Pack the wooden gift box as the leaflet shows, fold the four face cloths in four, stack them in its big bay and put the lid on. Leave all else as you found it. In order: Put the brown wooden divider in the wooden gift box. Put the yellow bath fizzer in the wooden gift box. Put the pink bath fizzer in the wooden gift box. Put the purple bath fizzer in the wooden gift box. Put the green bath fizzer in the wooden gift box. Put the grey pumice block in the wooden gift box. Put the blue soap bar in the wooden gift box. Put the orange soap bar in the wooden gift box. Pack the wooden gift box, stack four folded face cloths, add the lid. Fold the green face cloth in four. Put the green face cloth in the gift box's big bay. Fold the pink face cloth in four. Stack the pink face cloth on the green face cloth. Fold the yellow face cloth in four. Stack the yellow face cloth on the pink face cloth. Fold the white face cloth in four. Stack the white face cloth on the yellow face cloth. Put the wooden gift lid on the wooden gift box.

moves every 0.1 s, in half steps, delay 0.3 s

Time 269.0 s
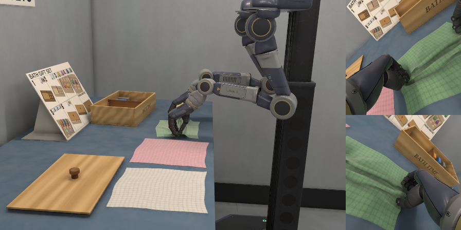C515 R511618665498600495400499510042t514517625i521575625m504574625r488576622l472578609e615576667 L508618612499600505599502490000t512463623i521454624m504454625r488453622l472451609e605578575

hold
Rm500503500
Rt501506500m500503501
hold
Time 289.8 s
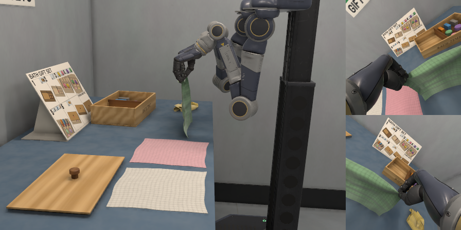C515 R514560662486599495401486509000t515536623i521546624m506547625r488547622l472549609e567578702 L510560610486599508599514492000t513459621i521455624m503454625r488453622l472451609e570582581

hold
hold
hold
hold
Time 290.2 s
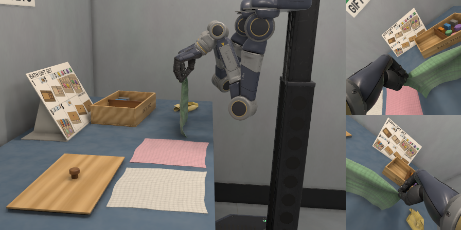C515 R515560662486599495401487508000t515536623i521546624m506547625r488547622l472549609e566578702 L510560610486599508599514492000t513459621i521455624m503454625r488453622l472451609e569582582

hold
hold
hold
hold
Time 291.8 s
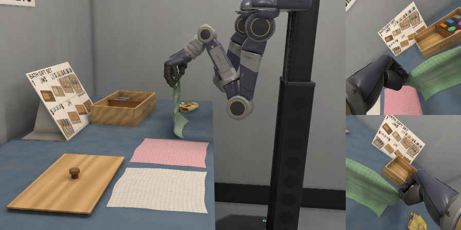C515 R505566663491599494401491508000t515536623i521546624m506547625r488547622l472549609e567578702 L500566611492599508599509492000t513459621i521455624m503454625r488453622l472451609e567582582

R464542505499500496500 L464542503499500496500
R464542503e500498506 L464542503499500496500
R466540504500500498500e498498508 L467540502499500496500
R472540503501500496500 L470540503
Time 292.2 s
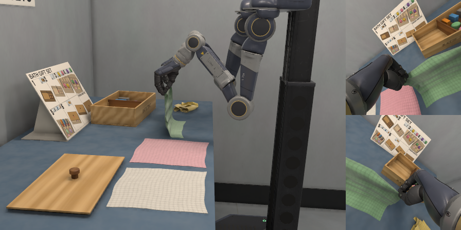C515 R496576664496600494400496508000t515536623i521546624m506547625r488547622l472549609e568578702 L492575611496600507600505492000t513459621i521455624m503454625r488453622l472451609e567582581

R479540501 L477540500500500500500
R498540500500500502500 L498538500501500502500
R519536499500500506500 L519536499501500504500
R536528497500500508500 L536528497500500508500
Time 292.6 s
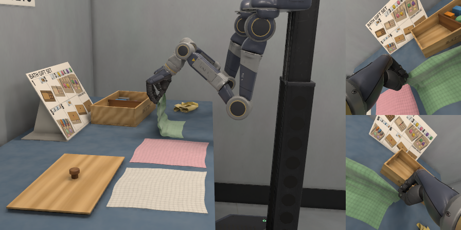C515 R489585664499600494400499508000t515536623i521546624m506547625r488547622l472549609e568578703 L484584612499600507600502492000t513459621i521455624m503454625r488453622l472451609e566582582

R547522495499500510500 L545522495501500511500
R549518496501500511500 L549520496501500511500
R549518494501500511500 L549520496501500511500
R545522495501500513500 L547524495501500511500
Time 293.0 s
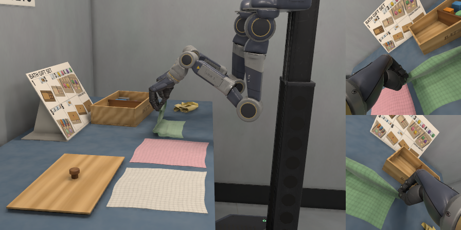C515 R493592664495600493400495508000t515536623i521546624m506547625r488547622l472549609e579581698 L488591612495600507599506492000t513459621i521455624m503454625r488453622l472451609e576583580

R542528496501500513500 L544528497501500511500
R542534496501500511500 L542532496501500513500
R542536496501502511500 L540534498501500513500
R536536497501502511500e572460477 L533536498499500510500
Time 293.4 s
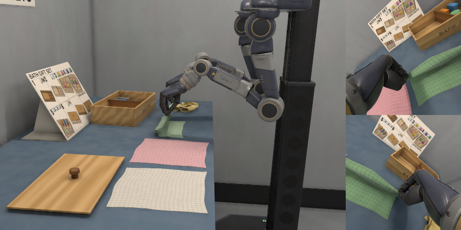C515 R502596663486599494401486508000t515536623i521546624m506547625r488547622l472549609e603581678 L498596611487599508599514492000t513459621i521455624m503454625r488453622l472451609e595581577

R529534499501500511500 L528536497500500508500
R523534500502500509500 L525534498500500508500
R521534499500500506500 L521532497500500508500
R519528499500500506500 L517528498500500506500
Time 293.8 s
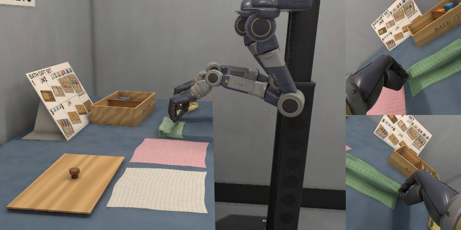C515 R510603662478597495403478508000t515536623i521546624m506547625r488547622l472549609e622572666 L506603610479597509597522492000t513459621i521455624m503454625r488453622l472451609e612575574

R513520499 L513520499501500504500
R506512500 L506512500
hold
hold
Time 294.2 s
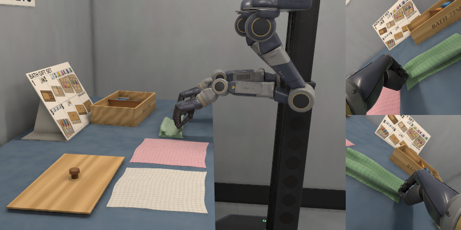C515 R515609662473596496404473508000t515536623i521546624m506547625r488547622l472549609e631567664 L510609610473596509596527492000t513459621i521455624m503454625r488453622l472451609e621570573

hold
R500500500500500502500
hold
hold
hold
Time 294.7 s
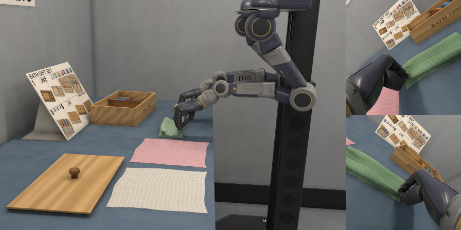C515 R515610662473596496404473508000t515536623i521546624m506547625r488547622l472549609e632566664 L510610610473596509596528492000t513459621i521455624m503454625r488453622l472451609e622569573

hold
hold
R498502500
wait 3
R506502501500500502500 L504504499501500504500
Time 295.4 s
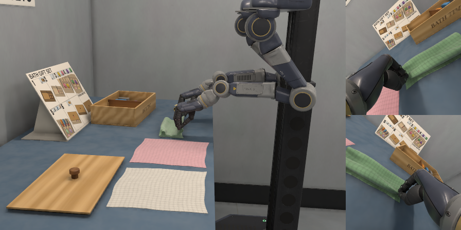C515 R515610662472596496404472508000t515536623i521546624m506547625r488547622l472549609e632566664 L510610610473596509596528492000t513459621i521455624m503454625r488453622l472451609e622569573

R510506502500500506500 L509506498500500506500
R514508503502500509500 L516508496500500508500
R517510504501500511500 L518510494501500513500
R517512504501500513500 L518512494501500513500
R518514503500500515500 L516514496501500513500
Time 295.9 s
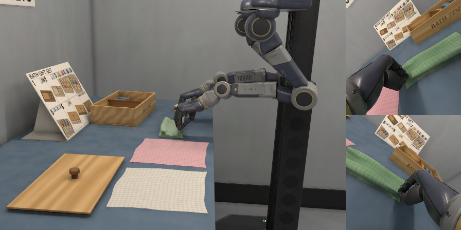C515 R515610662470595495405470508000t515536623i521546624m506547625r488547622l472549609e633565664 L511610610471595510595530492000t513459621i521455624m503454625r488453622l472451609e624568573

R514516503502500515500 L511518497500498515500
R512520503503500513500 L509520496500500515500
R507516504501500511500 L507516498501500511500
R505512503500500508500 L505512497502500507500
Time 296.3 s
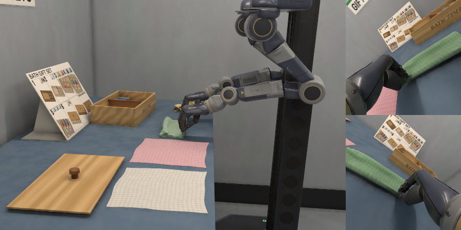C515 R519612663461592496408462508000t515536623i521546624m506547625r488547622l472549609e639560664 L514612609462592510592539492000t513459621i521455624m503455624r488453622l472451609e631562578

R504508501501500504500 L503508497501500504500
hold
hold
hold
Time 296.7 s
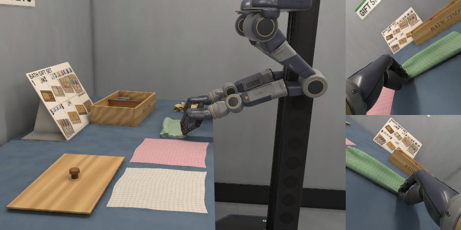C515 R521616663453588497412454507000t515537623i521546624m506548625r488547622l472549609e641558663 L516615609454588511588547493000t513459621i521455624m503455624r488453622l472451609e634558587

hold
Rt504527488i498485493m499491495r500501500l500501500 Lt505481491i498513493m502505496r499499500l500498501
Rt502514495i500500499m499501498r499508500l499506501 Lt504492498i500501499m501497499r500495500l498493501
Rt501499500i500512501m499512500r500513501l500514501 Lt502506503i501487502m499484502r500486500l499485501
Rt501492501i500516501m500518501r500515500l500516500 Lt501512504i500483502m500485501r500488500l500485500
Rt501489502i499518500m499515500r500511500 Lr500492499
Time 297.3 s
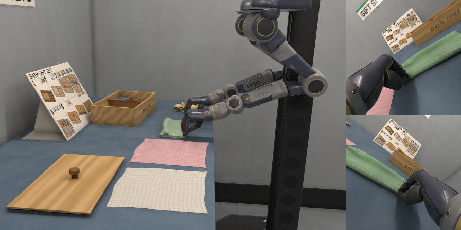C515 R521616663453588497412453507000t514537623i521546624m505548625r488547622l472549609e641558663 L516616609454588511588547493000t513459621i521455624m503455624r488453622l472451609e635558587

Rt500492502i500510500m500507500r500506499l501505499 Li499491500m501492500r500493500l501495499
Ri500503500 Lr500495500
Rm500499500
Rt500501500i500498500 Lm500499500
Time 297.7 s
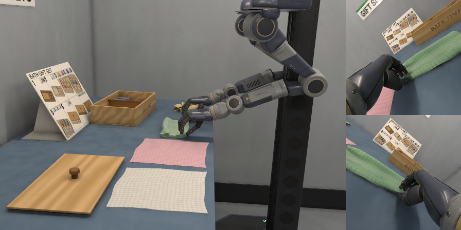C515 R521616663453588497412453507016t515532624i521562625m504563626r487562622l472565610e641558663 L516616609454588511588547493013t515468624i522439626m504440625r487440621l472435610e634558587

hold
hold
hold
hold
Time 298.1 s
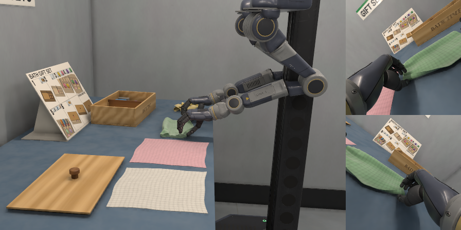C515 R521616663453588497412453507021t515529625i521565625m504564625r487565621l473566609e641558663 L516616609454588511588547493020t515471625i521436625m504435625r487435621l472433609e634558587

L501502502
R500502498
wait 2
L502502500
R500502498
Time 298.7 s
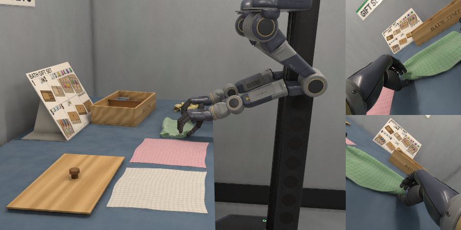C515 R521616663453588497412453507020t515529625i521564625m504564625r487565621l473566609e641558663 L516616609454588511588547493020t515471625i521436625m504436625r487435621l472433609e635558588

hold
hold
hold
R502504499 L501502502
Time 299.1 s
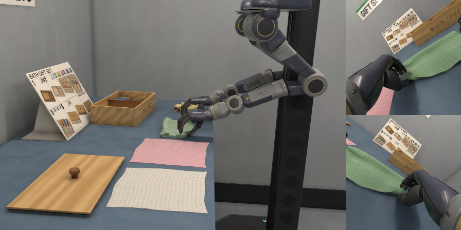C515 R521616663453588497412453507020t515529625i521564625m504564625r487565621l473566609e641558663 L516616609454588511588547493020t515471625i521436625m504436625r487435621l472433609e635558588

hold
hold
hold
hold
hold
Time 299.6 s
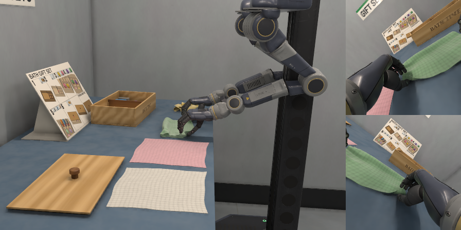C515 R521616662453588497412453507020t515529625i521564625m504564625r487565621l473566609e641557663 L517616609454588511588547493020t515471625i521436625m504436625r487435621l472433609e635558588

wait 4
R500494500t500492500i500508500m500508500r500508500l500509500 L500496500499500498500t500508500i500492500m500492500r500492500l500492500
R500486500499500496500t500485500i500515500m500515500r500515500l500513500 L500488500499500496500t500515500i500485500m500485500r500485500l500487500
R500480498500500494500r500512500l500512500 L502478500500500494500r500488500
R498474500500500492500r500508500l500508500 L500474500500500492500r500492500l500492500
R489472501499500487500 L490474499499500489500
R477474502498500485500 L475476500498498485500
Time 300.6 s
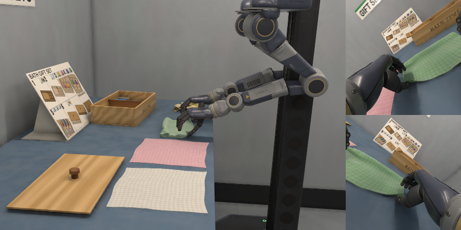C515 R521614662455589497411455507040t515520625i521574625m504575625r487575622l472576609e641557663 L517614609456589511589545493040t514481625i521425626m504425625r487425622l472424609e635558586

R462480503497500481500 L460478502497498481500
R450482504498500477500 L449482506498500477500
R443482504498500475500 L445484506498500475500
R443482504498500475500 L445484506498500475500
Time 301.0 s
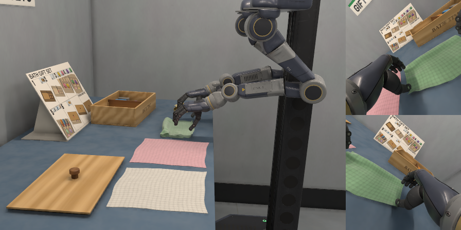C515 R518608662464593496407464508050t515514625i521579625m504579625r487580621l472582609e639560664 L514608609465593510593536493050t514486625i521421625m504421625r487420622l472418609e631562576

R445484505496500474500 L447484507498500475500
R447486505498500475500 L449484506498500475500
R458490504499500479500 L458486504497500479500
R472492505500500485500 L470490503498500485500
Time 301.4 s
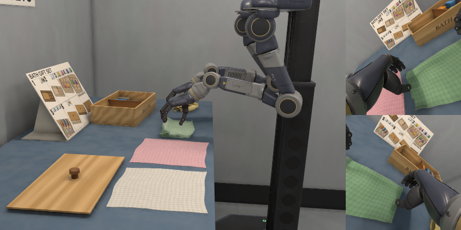C515 R506604663482598494402483508050t515514625i521579625m504579625r487580621l472582609e620574668 L502604611482598509598518493050t514486625i521421625m504421625r487420622l472418609e610576574

R489494503 L487496501
R498498500 L498500500
L502500499500500500500
hold
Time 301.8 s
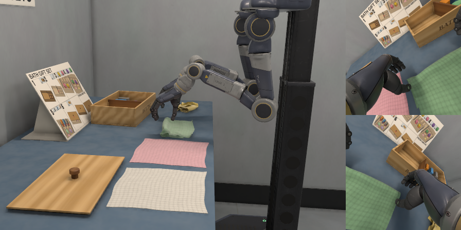C515 R498602664496600494400496508050t515514625i521579625m504579625r487580621l472582609e597583684 L494601612496600507600504492050t514486625i521421625m504421625r487420622l472418609e590582578

hold
hold
hold
hold
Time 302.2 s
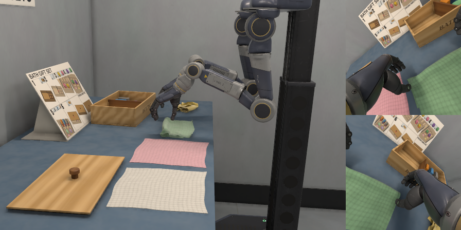C515 R498601664496600494400496508050t515514625i521579625m504579625r487580621l472582609e595583685 L494601611497600507600504492050t514486625i521421625m504421625r487420622l472418609e588582578

hold
hold
R504500499
hold
R502502500
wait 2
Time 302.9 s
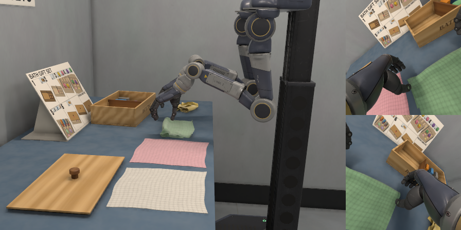C515 R498601664496600494400496508050t515514625i521579625m504579625r487580621l472582609e596583685 L494601611497600507600504492050t514486625i521421625m504421625r487420622l472418609e588582578

R498518500499500498500t500499500i500501500m500501500r500501500l500501500 L500518500t501501500i500499500m500499500r500499500l500499500
R494536500 L500536502499500498500
R491552502501500496500 L500552502499500496500
R489560501501500496500 L500560502501500496500
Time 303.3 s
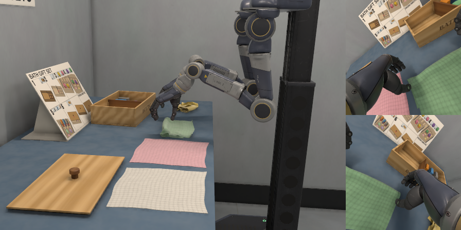C515 R498602664496600494400496508050t515514625i521579625m504579625r487580621l472582609e596583685 L494601611496600507600504492050t515486625i521421625m504421625r487420622l472418609e588582578

R494550500 L500552500500500498500
R498536500 L500536500
R500524500 L502524500
R502518500 L502518500
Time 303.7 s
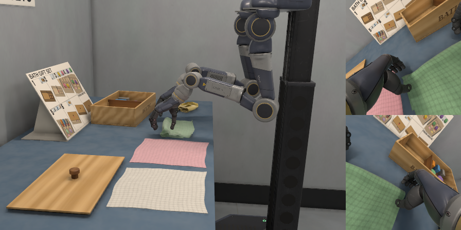C515 R496613664499600494400500508051t515514625i521580625m504580625r487581621l472583609e596583684 L494613612500600507600501492052t515487625i521420625m504420625r487419622l472418609e590582578

R502512500 L500512500
L500506500
R502506500 L502504500
hold
